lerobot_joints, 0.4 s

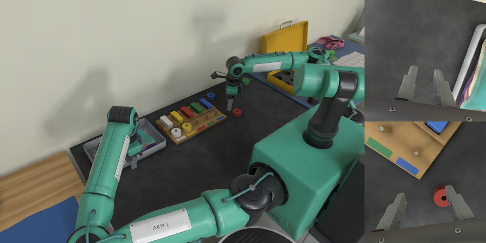R joints 98 44 -96 107 95 -88 17, 564 -197 941, 1 0 -100, 70 -71 0, 63. L joints 97 76 -80 119 -80 103 -46, 460 400 1015, 1 0 -100, 100 0 1, 26. Torso joints 556. Base. Camera -149 629 1748, 60 -45 -65, -60 -80 0
{"right_j1.pos": 98.5, "right_j2.pos": 44.4, "right_j3.pos": -95.5, "right_j4.pos": 106.7, "right_j5.pos": 95.5, "right_j6.pos": -88.1, "right_j7.pos": 17.2, "right_grip.pos": 57, "left_j1.pos": 97.1, "left_j2.pos": 76.4, "left_j3.pos": -80.0, "left_j4.pos": 119.0, "left_j5.pos": -80.5, "left_j6.pos": 103.2, "left_j7.pos": -46.4, "left_grip.pos": 24, "t1.pos": 555.8, "forward.pos": 0.0, "left.pos": 0.0, "turn_left.pos": 0.0}

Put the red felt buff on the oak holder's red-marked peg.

{"right_j1.pos": 98.1, "right_j2.pos": 50.7, "right_j3.pos": -97.7, "right_j4.pos": 108.9, "right_j5.pos": 93.9, "right_j6.pos": -86.6, "right_j7.pos": 13.1, "right_grip.pos": 57, "left_j1.pos": 97.3, "left_j2.pos": 76.3, "left_j3.pos": -79.9, "left_j4.pos": 118.9, "left_j5.pos": -80.4, "left_j6.pos": 103.5, "left_j7.pos": -46.4, "left_grip.pos": 24, "t1.pos": 553.8, "forward.pos": 0.0, "left.pos": 0.0, "turn_left.pos": 0.0}
